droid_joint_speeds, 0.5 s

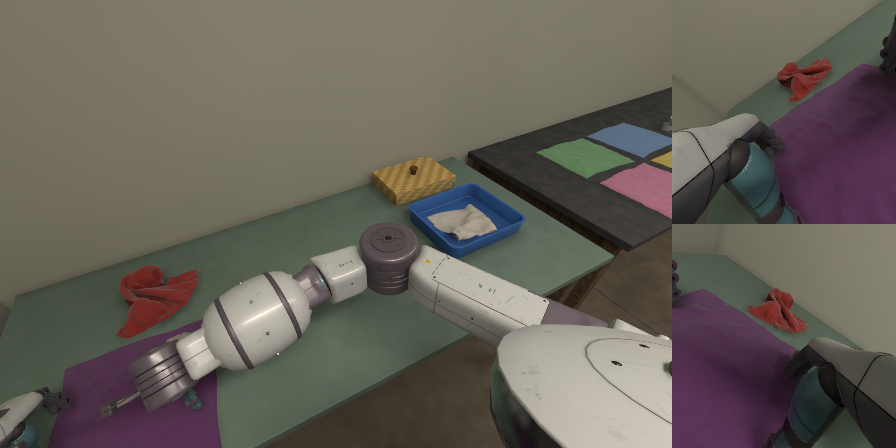R joints 125 -9 -93 80 53 -94 100, 728 334 44, -1 0 -100, 98 -21 -1, 108, tips 21 -6 153, 30 122 155, 6 122 155. L joints 122 78 -89 85 93 -50 -7, 779 610 44, 0 0 -100, -98 21 0, 109, tips 21 7 153, 30 -122 155, 6 -122 155. Torso joints 279. Base. Camera 242 221 773, 64 -41 -65, -57 -82 -5

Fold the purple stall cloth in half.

[-0.08, 0.00, -0.02, -0.01, -0.07, 0.02, 0.01, 0.09, 0.000, 0.000, 0.000, 0.000, 0.000, 0.000, 0.000, 0.000, 0.000, -0.07, -0.01, -0.03, 0.00, -0.01, 0.09, 0.00, 0.09, 0.000, 0.000, 0.000, 0.000, 0.000, 0.000, 0.000, 0.000, 0.000, 0.005, 0.000, 0.000, 0.000]
